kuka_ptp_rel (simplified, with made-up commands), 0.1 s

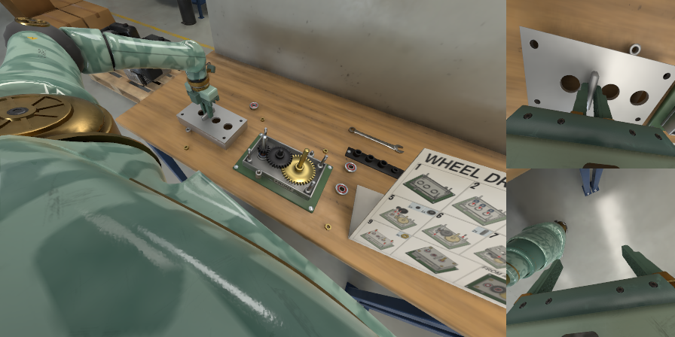R joints 170 37 108 132 30 10 -111, 121 -525 130, 0 -1 -100, 1 -100 1, 110. L joints 80 82 -95 94 110 -83 42, 393 517 65, 0 0 -100, 10 -100 0, 12. Torso joints 369. Base. Head 40 60. Camera 107 44 538, 38 32 -87, 64 -77 0

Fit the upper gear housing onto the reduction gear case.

R: PTP_REL {A1 -0.08, A2 -0.05, A3 0.12, A4 0.04, A5 0.05, A6 -0.03, A7 0.07}
L: PTP_REL {A1 0.50, A2 0.24, A3 0.98, A4 0.38, A5 1.00, A6 -1.96, A7 -5.25}
L: GRIP(0.0)
